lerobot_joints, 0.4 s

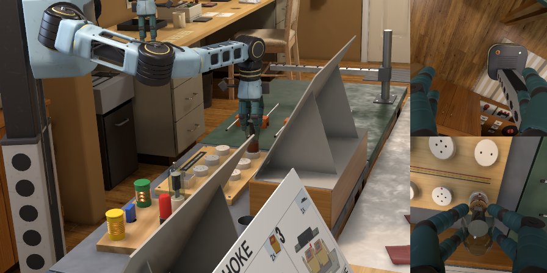R joints 71 26 -74 69 -109 89 146, 581 -144 120, 0 0 -100, 27 96 0, 23, tips 19 -20 130, 19 19 130, -19 21 130, -19 -22 130. L joints 89 106 -68 146 -73 101 -47, 275 342 284, 0 0 -100, 1 -100 0, 112, tips 19 66 131, 19 -66 131, -19 -66 131, -19 66 131. Torso joints 760. Base. Camera 436 -1952 754, 1 94 -34, 100 -3 -5
{"right_j1.pos": 70.7, "right_j2.pos": 26.3, "right_j3.pos": -74.2, "right_j4.pos": 69.0, "right_j5.pos": -108.9, "right_j6.pos": 89.0, "right_j7.pos": 146.0, "right_grip.pos": 21, "right_thumb_x.pos": 19.2, "right_thumb_y.pos": -19.9, "right_thumb_z.pos": 130.2, "right_index_x.pos": 18.6, "right_index_y.pos": 19.4, "right_index_z.pos": 130.2, "right_middle_x.pos": -18.6, "right_middle_y.pos": 21.4, "right_middle_z.pos": 130.4, "right_ring_x.pos": -18.6, "right_ring_y.pos": -21.6, "right_ring_z.pos": 130.1, "left_j1.pos": 89.4, "left_j2.pos": 105.9, "left_j3.pos": -68.2, "left_j4.pos": 146.5, "left_j5.pos": -72.8, "left_j6.pos": 101.2, "left_j7.pos": -46.9, "left_grip.pos": 100, "left_thumb_x.pos": 18.6, "left_thumb_y.pos": 66.1, "left_thumb_z.pos": 131.0, "left_index_x.pos": 18.6, "left_index_y.pos": -66.1, "left_index_z.pos": 131.0, "left_middle_x.pos": -18.6, "left_middle_y.pos": -66.1, "left_middle_z.pos": 131.0, "left_ring_x.pos": -18.6, "left_ring_y.pos": 66.1, "left_ring_z.pos": 131.0, "t1.pos": 759.8, "forward.pos": 0.0, "left.pos": 0.0, "turn_left.pos": 0.0}

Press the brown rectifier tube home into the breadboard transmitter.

{"right_j1.pos": 70.6, "right_j2.pos": 26.3, "right_j3.pos": -74.2, "right_j4.pos": 68.8, "right_j5.pos": -109.1, "right_j6.pos": 88.8, "right_j7.pos": 145.9, "right_grip.pos": 29, "right_thumb_x.pos": 19.1, "right_thumb_y.pos": -26.8, "right_thumb_z.pos": 130.5, "right_index_x.pos": 18.6, "right_index_y.pos": 26.4, "right_index_z.pos": 130.6, "right_middle_x.pos": -18.6, "right_middle_y.pos": 28.0, "right_middle_z.pos": 130.9, "right_ring_x.pos": -18.6, "right_ring_y.pos": -28.1, "right_ring_z.pos": 130.6, "left_j1.pos": 89.4, "left_j2.pos": 106.0, "left_j3.pos": -68.2, "left_j4.pos": 147.8, "left_j5.pos": -72.8, "left_j6.pos": 101.1, "left_j7.pos": -46.9, "left_grip.pos": 100, "left_thumb_x.pos": 18.6, "left_thumb_y.pos": 66.1, "left_thumb_z.pos": 131.0, "left_index_x.pos": 18.6, "left_index_y.pos": -66.1, "left_index_z.pos": 131.0, "left_middle_x.pos": -18.6, "left_middle_y.pos": -66.1, "left_middle_z.pos": 131.0, "left_ring_x.pos": -18.6, "left_ring_y.pos": 66.2, "left_ring_z.pos": 131.0, "t1.pos": 760.3, "forward.pos": -0.1, "left.pos": 0.1, "turn_left.pos": 0.0}
